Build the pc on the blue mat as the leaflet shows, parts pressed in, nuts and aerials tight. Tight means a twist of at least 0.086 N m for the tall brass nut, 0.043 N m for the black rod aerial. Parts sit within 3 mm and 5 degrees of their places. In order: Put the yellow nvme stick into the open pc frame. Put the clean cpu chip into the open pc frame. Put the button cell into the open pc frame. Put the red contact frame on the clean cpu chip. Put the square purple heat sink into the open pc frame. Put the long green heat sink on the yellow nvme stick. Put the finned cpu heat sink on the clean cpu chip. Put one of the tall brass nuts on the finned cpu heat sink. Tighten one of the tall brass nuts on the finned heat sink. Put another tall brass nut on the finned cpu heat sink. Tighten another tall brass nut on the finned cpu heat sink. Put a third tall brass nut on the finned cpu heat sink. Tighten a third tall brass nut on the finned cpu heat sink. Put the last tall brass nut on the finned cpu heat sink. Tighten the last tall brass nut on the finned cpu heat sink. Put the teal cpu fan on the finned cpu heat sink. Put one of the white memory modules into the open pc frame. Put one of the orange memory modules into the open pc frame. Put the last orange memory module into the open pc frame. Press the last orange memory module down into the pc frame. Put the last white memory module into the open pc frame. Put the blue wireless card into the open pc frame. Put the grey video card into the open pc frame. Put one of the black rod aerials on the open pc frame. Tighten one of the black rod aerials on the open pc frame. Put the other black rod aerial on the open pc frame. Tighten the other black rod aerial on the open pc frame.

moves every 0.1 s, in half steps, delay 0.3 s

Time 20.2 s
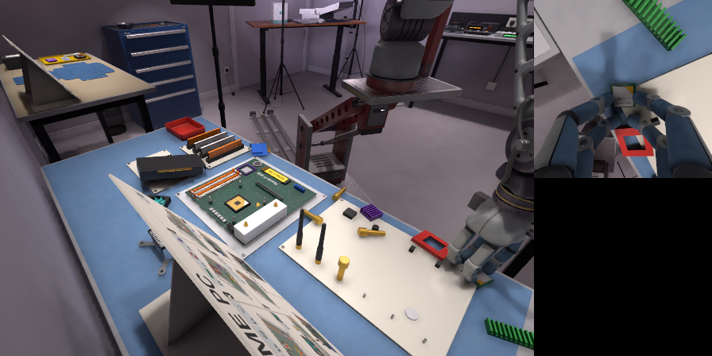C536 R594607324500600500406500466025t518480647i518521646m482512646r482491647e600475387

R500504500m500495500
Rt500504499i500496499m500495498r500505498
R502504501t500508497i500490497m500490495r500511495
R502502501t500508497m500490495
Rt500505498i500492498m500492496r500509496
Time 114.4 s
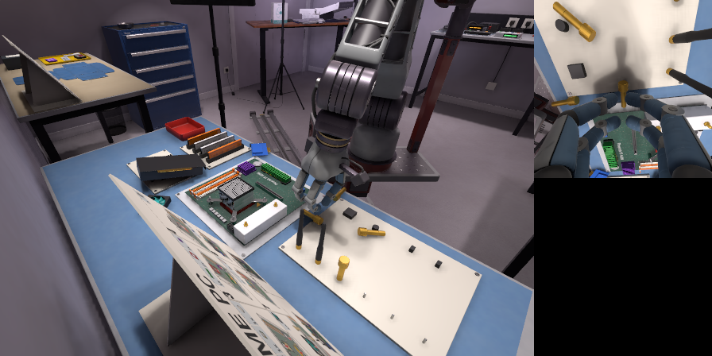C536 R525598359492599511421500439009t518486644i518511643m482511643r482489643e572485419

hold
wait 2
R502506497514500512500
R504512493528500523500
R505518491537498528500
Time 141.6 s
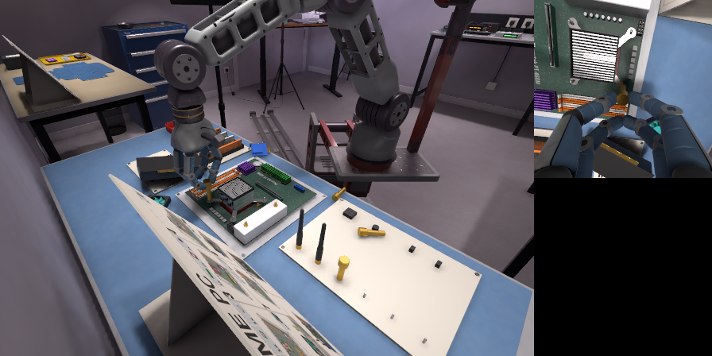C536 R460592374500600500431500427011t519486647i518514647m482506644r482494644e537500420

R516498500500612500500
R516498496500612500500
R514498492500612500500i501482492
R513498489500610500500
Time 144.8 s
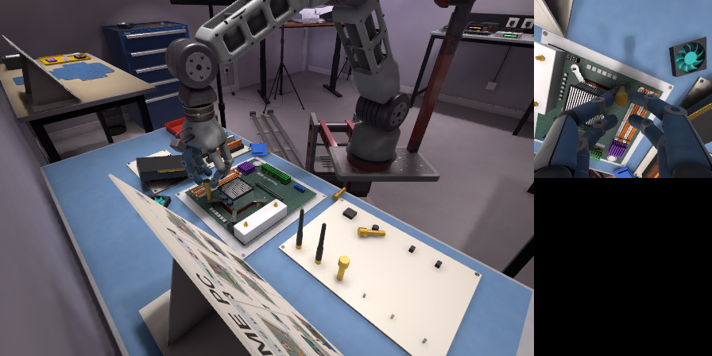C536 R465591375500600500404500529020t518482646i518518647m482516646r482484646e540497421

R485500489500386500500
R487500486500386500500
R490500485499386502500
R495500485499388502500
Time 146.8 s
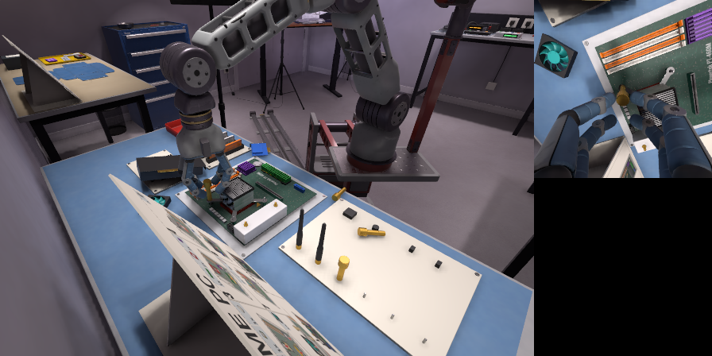C536 R466592366500600501591499541019t518482646i518518647m482517646r482483646e539500417

R502500501497502501500i500495500
Rt500504500i500501500m500496500r500504500
R500500500500502500500t500501499i500497498m500498499r500502499
R498500499500506500500t500506498i500490496m500492497r500508497
R498502499500510500500t500511495i500483493m500486494r500514494
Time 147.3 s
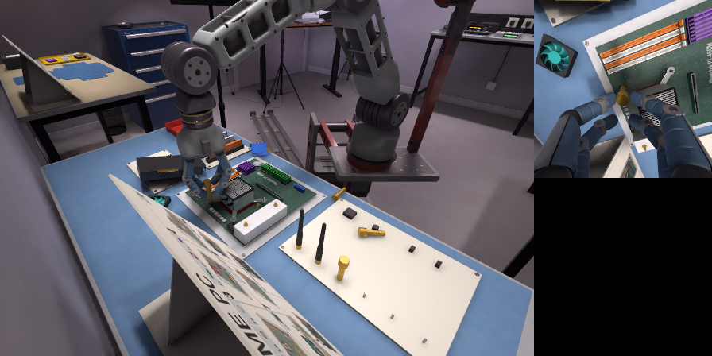C536 R466591367500600500592500540014t518485646i518515647m482515646r482485646e539500417

R498500499500518500500t500512494i500481492m500486493r500515493
R496500500500532500500t501513495m500489495r500511495
R489500499500564500500
R485500498500594500500i500482493m500491496
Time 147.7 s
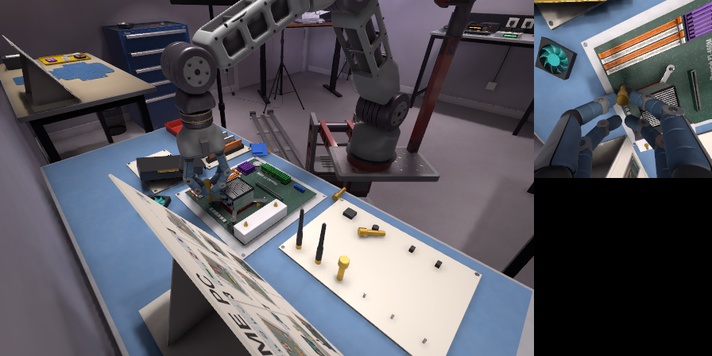C536 R465591366500600499593500536012t518486646i518514646m482507644r482493644e539500417

R483500502501608498500
R483500506499610497500
R485500510498610499500
R489500512500612500500
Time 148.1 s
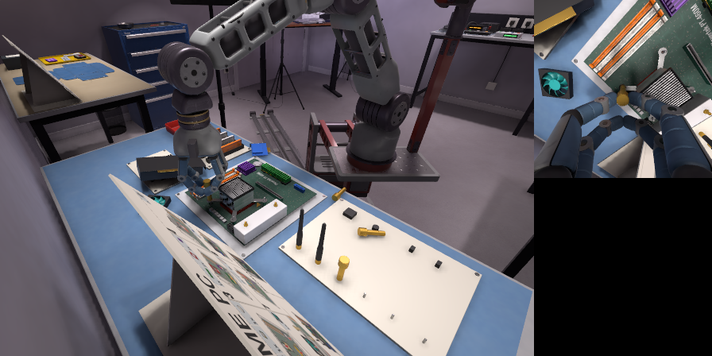C536 R463591366499600500600500492011t519486646i518514646m482506643r482494643e538501417

R489500515501612498500
R493500517501610498500
R497500517500610500500
R500500516500610500500
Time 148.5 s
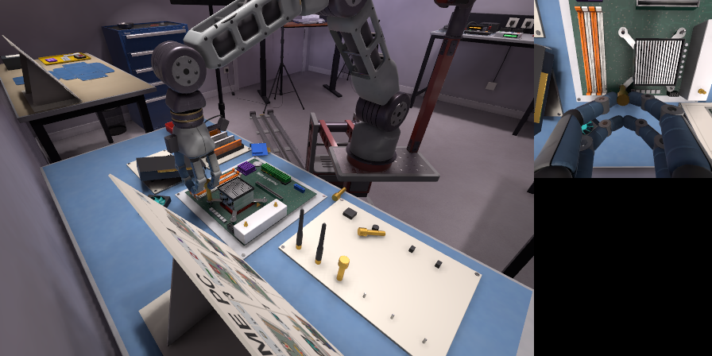C536 R460591368499600499562500422011t519487646i518514646m482506643r482494643e536502417

R502500517498610499500
R504500516498610499500
R510500515499612497500
R512500511501612498500
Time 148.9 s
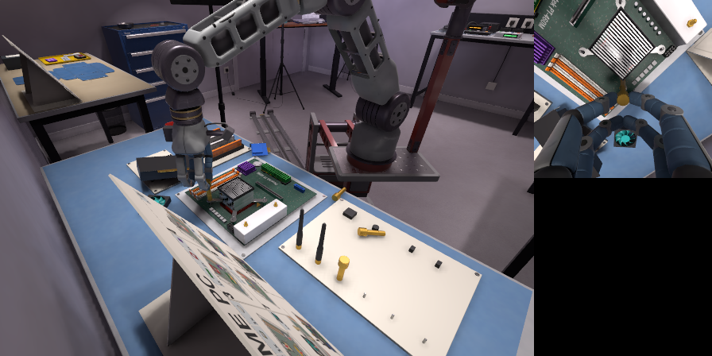C536 R459591371499600500486500401011t519487646i518514646m482506643r482494643e536501419

R513500510501610498500
R515500506500610500500
R517500503498610499500
R516500500498610499500
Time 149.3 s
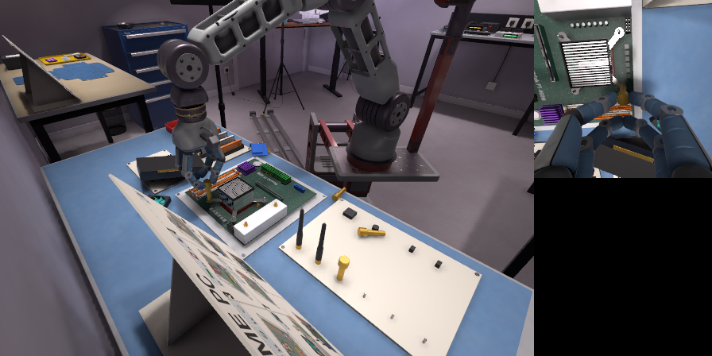C536 R461592374500600500418500443011t519487646i518514646m482506643r482494643e538499421

R516500496501612498500i501481492
R516500493501612498500t499512494i501482492
R512500491500610500500i501482492
R511500488498610499500i502482492
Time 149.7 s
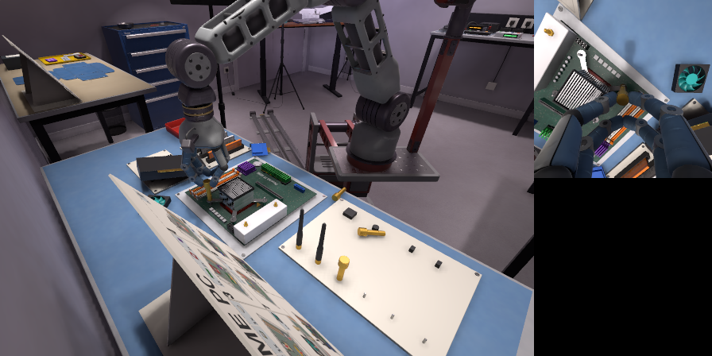C536 R465592375500600499402500520011t519486646i518514646m482506643r482494643e540497422

R509500484499612497500i502483493
R504500484499612497500t500513495i502483493
R503500483500610500500i502483493
R498500483500610500500i502483493
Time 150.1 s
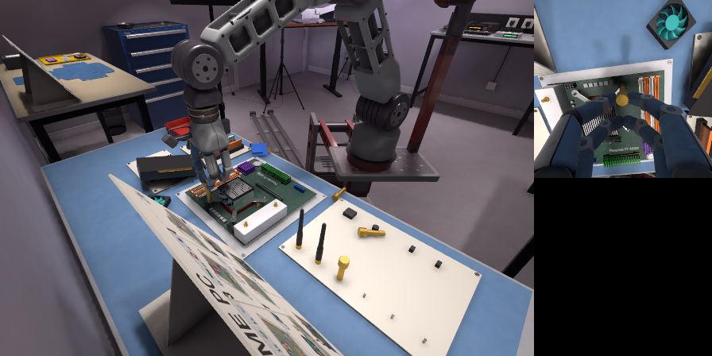C536 R468592373499600499448500585011t518486646i518513646m482506643r482494643e542496421

R496500484501612498500i501483493
R492500486499604497500i501482492
R493500492500564500500t501513494i501483492
R498500496500524500500i501482492
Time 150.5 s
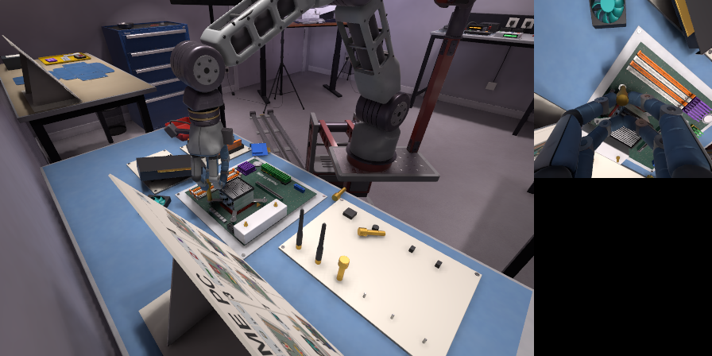C536 R468592369499600500527500596011t518486646i518513646m482506643r482494643e541497419

R500500500i501482492
Ri501482493
Rt500510496i501486495m500493497r500507497
R502500501500494500500t500503499i500495499m500498499r500502499
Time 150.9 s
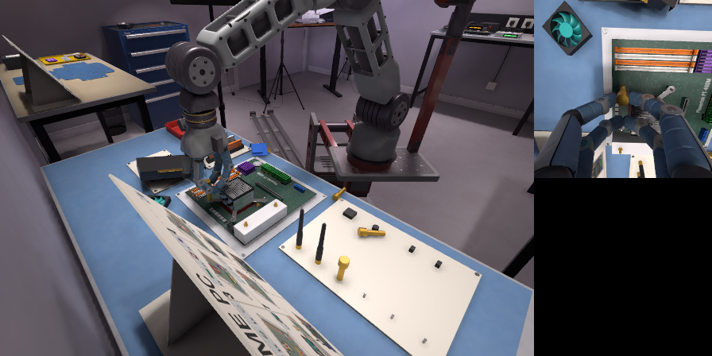C536 R467592367500600500570500572011t518486646i518514646m482506643r482494643e540499418

R501500503500482500500t500499500i500501500m500501500r500499500
R505500507499446502500
R506500513499408502500m500501500
R505500515502390501500t500499500i500501500r500499500
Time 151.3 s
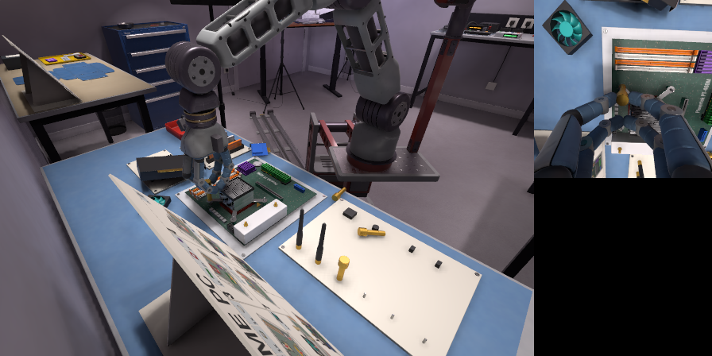C536 R467591368500600500567500574013t518485647i518514647m482506643r482494643e540498418

R502502517502388501500t500498500i500502500m500502500r500498500
R499500518499388502500
R495500518499388502500m500504501r500497501
R491500516502386501500t500501500m500505502r500495502
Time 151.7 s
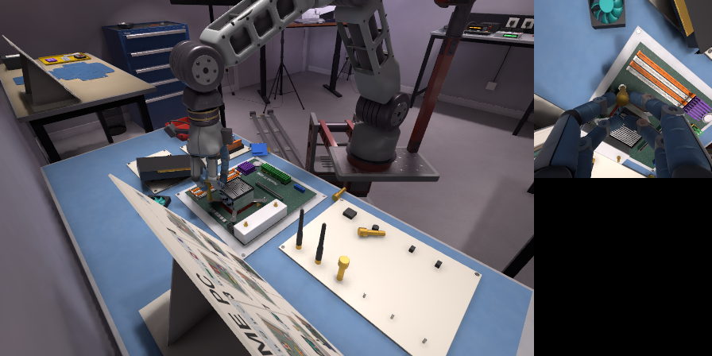C536 R468592370500600500508500600016t518484647i518516647m482508644r482492644e541497420

R490500513502386501500t500501500m500506502r500494502
R488500509500388500500m500505502r500494502
R484500507500388500500
R482500503499386502500t500499500m500502501
